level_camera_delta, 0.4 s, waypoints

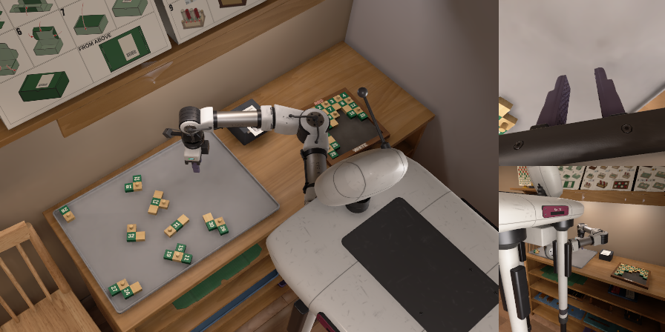R -130 1519 1065, 5 100 -1, 9 0 100, 31. Base. Camera 1593, 2 82 57, 100 -3 0

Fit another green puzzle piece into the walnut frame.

R339502458499469504500 B500500500
